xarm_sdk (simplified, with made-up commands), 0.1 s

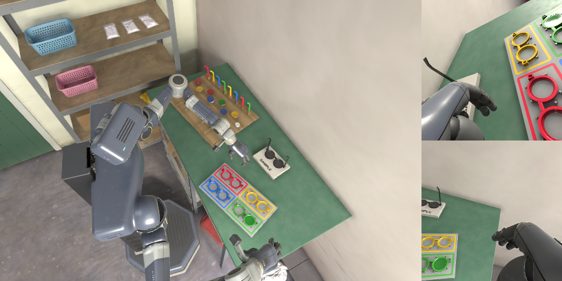R 421 -396 308, 1 39 -92, 100 6 3, 96, tips 15 -12 123, 21 106 124, 4 106 125, -13 107 122, -28 104 102. L 526 73 69, 0 0 -100, -72 69 0, 54, tips 15 -12 124, 23 -81 126, 7 -81 125, -10 -40 66, -22 -39 60. Base. Camera 214 -544 1274, 14 53 -83, 97 -26 0
right.set_servo_cartesian([421.4, -396.4, 308.5, 177.9, -22.9, 94.3])
right.set_gripper_position(850)
right.move_thumb(14.9, -12.0, 123.1)
right.move_index(21.1, 105.6, 124.2)
right.move_middle(4.0, 106.3, 125.3)
right.move_ring(-12.5, 106.7, 121.6)
right.move_little(-28.2, 104.4, 102.2)
left.set_servo_cartesian([525.8, 72.8, 68.9, -179.8, -0.1, -133.6])
left.set_gripper_position(479)
left.move_thumb(15.0, -12.3, 124.3)
left.move_index(23.4, -81.4, 125.6)
left.move_middle(6.6, -81.4, 125.0)
left.move_ring(-9.8, -40.1, 66.2)
left.move_little(-21.6, -38.7, 59.9)
base.move(0.0, 0.0, 0.0)

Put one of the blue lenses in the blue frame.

right.set_servo_cartesian([421.3, -396.3, 307.9, 177.9, -22.9, 94.3])
left.set_servo_cartesian([530.8, 125.9, 68.4, -179.8, -0.1, -126.1])
left.move_index(23.4, -81.3, 125.6)
left.move_middle(6.5, -82.0, 125.0)
left.move_ring(-9.9, -40.2, 66.0)
left.move_little(-21.4, -38.7, 60.0)
base.move(-0.1, -0.2, 0.0)
